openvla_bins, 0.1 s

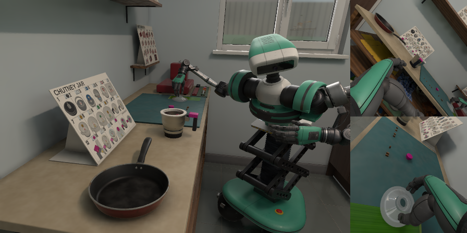R 33 -163 1704, -2 95 31, -46 27 -85, 60, tips 15 9 124, 23 85 126, 6 84 125, -10 40 66, -22 39 60. L 449 35 1001, -54 -24 80, 84 -17 52, 96, tips 15 22 118, 21 -115 119, 4 -116 120, -13 -116 117, -28 -112 96. Base. Camera 1244, 3 -95 -32

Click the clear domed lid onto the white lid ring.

129 132 129 128 128 128 161 128 128 128 128 128 128 128 128 128 128 128 128 128 128 128 128 128 128 128 128 128 255 128 128 128 128 128 128 128 128 128 128 128 128 128 128 128 128 128 128
